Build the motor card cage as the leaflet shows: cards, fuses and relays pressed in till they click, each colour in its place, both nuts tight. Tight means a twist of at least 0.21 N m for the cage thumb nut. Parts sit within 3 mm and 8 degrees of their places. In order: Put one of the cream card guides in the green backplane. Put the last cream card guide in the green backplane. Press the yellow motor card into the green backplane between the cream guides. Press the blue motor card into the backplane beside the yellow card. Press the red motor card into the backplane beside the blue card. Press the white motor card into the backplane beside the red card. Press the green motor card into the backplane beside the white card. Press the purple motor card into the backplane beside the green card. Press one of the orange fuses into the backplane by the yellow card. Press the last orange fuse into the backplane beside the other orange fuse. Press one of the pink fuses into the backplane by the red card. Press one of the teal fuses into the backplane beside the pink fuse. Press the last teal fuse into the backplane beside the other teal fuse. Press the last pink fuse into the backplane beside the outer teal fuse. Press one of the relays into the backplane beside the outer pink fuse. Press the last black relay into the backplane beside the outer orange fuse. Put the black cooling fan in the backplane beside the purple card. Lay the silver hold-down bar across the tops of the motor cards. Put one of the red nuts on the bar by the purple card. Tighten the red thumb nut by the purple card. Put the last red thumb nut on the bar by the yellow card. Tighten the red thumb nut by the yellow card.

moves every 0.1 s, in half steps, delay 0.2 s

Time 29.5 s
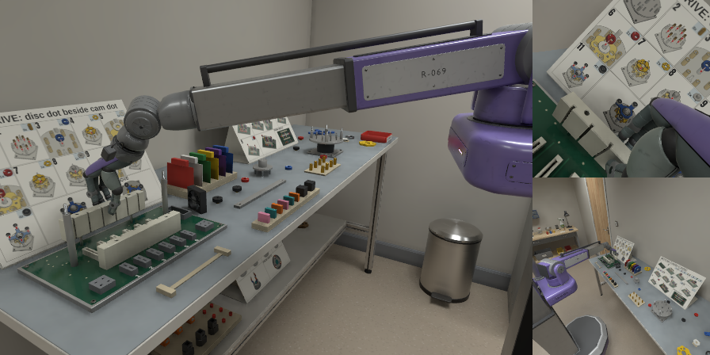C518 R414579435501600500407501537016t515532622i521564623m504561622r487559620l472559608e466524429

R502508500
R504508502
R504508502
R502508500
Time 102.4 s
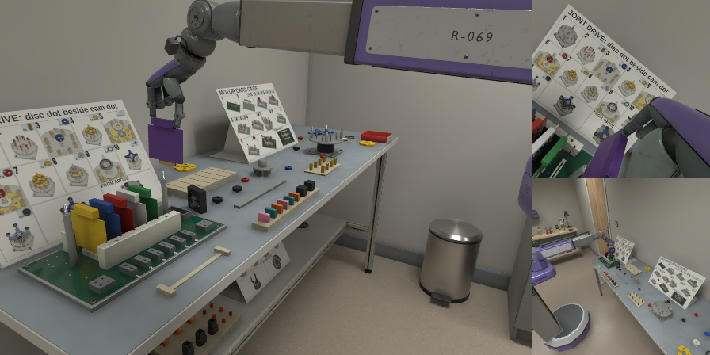C518 R444534451498600496414500551028t514513622i516578623m507533570r492529564l483531557e492485428

R491510493500500498500t503516497i501480497
R478524483502498496500
R471534478502498496500
R469540476502498496500
R476540483502498496500
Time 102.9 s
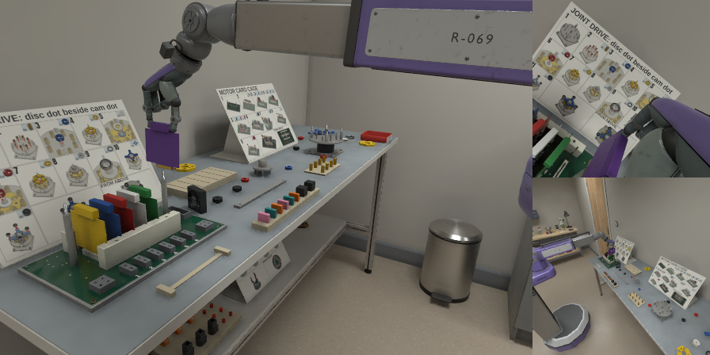C518 R442537449499600497414501550028t516513622i515578623m507533570r492529564l483531557e489488426

R487540488
R495552495
R498564498t500517497i502481498
R502556498
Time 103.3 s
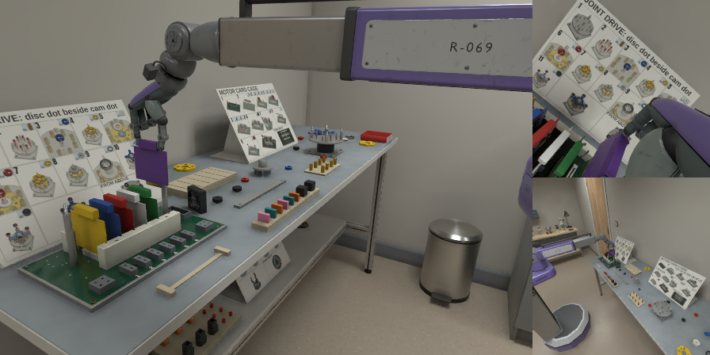C518 R436546446502600498413502550028t516513622i515578623m507533570r492529564l483531557e483495423

R502542498
R502520500
hold
hold
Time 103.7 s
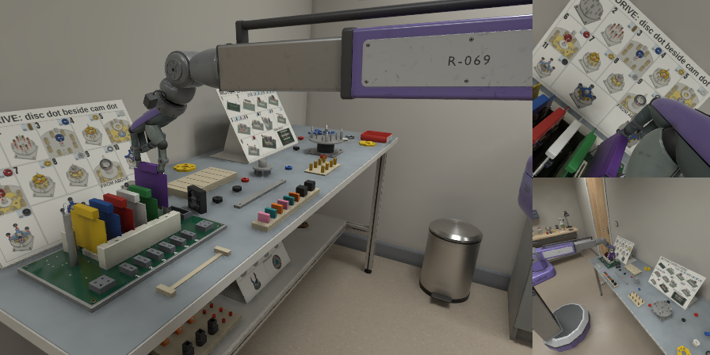C518 R436558445502600498413502549028t516513622i515578623m507533570r492529564l483531557e483505423

hold
hold
R502498498504500499500
R502500498506500499500
R502502498t499517497
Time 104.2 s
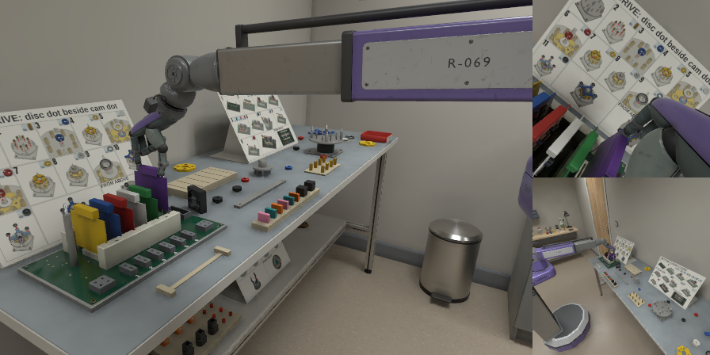C518 R436559445502600499413502550028t516513622i515578623m507533570r492529564l483531557e483506422

R502506498
R502508500
R502508500
R502506500
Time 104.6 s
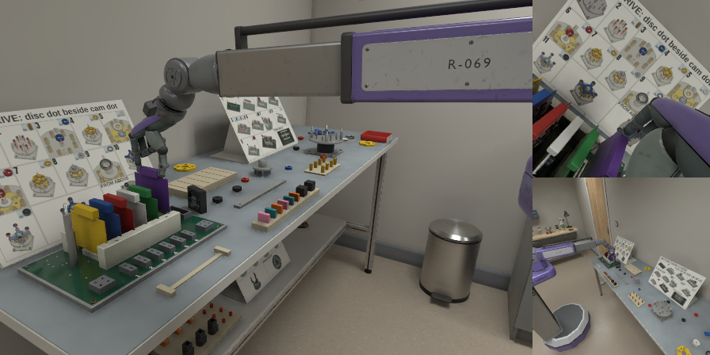C518 R436560445502600501413501550028t515513622i515578623m507533570r492529564l483531557e483507421

hold
hold
R504492501
R504482501
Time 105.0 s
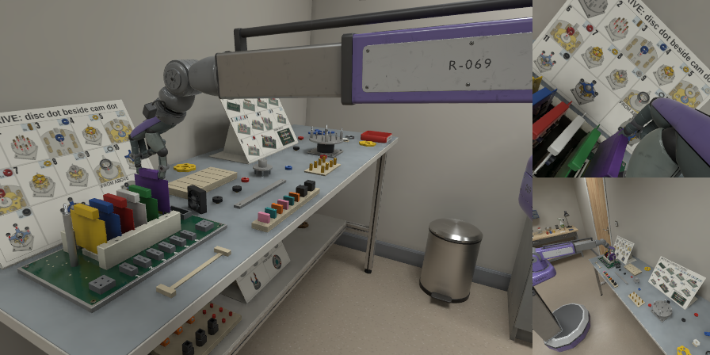C518 R436561445503600501413502550027t514513622i515579623m507533570r492529564l483531557e482508422

R502482500
Rt502516497
hold
hold
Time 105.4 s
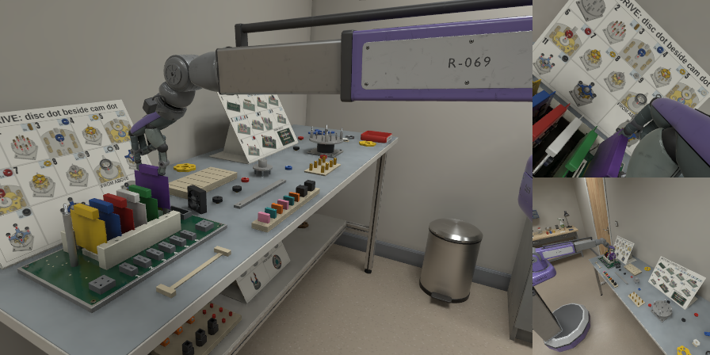C518 R436558445502600501413501550028t514513622i515578623m507533570r492529564l483531557e483506422

R502500498500504500500
R502504498500506502500
R502506498
R502506500
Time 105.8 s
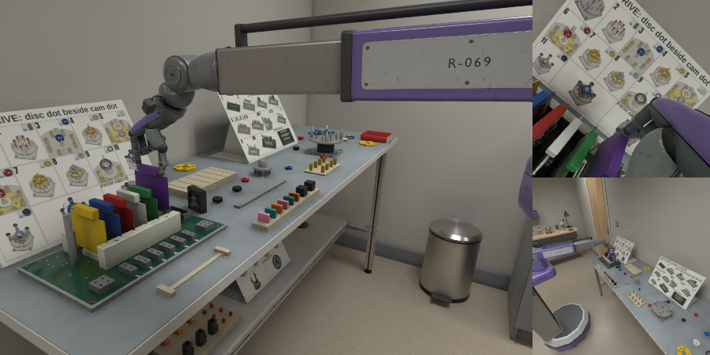C518 R436559445502600501414501551028t515513622i515578623m507533570r492529564l483531557e483506421

R502508500
R502508500
R502504500
hold
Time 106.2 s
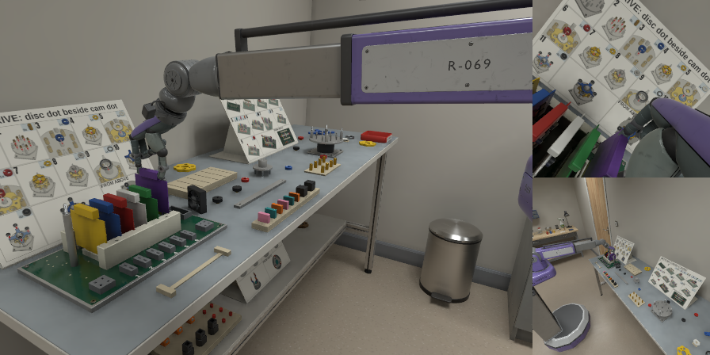C518 R436561445502600501414501552028t515513622i515578623m507533570r492529564l483531557e483508421

hold
R502510500
R502522500
R502524500
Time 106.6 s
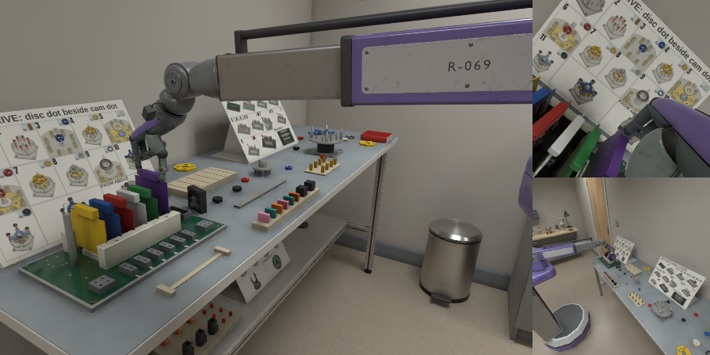C518 R436562445502600501414501552028t515513622i515578623m507533570r492529564l483531557e483509421

R502520500
R502516500
R502514498
R502512498
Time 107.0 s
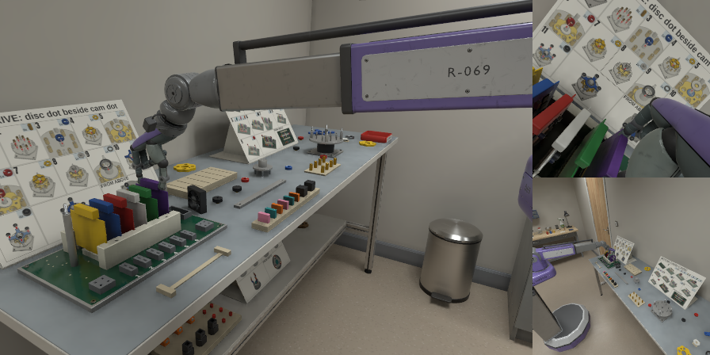C518 R436568445502600501414501552028t515513622i515578623m507533570r492529564l483531557e483514421

R502510500
R502514500
R502518500
hold
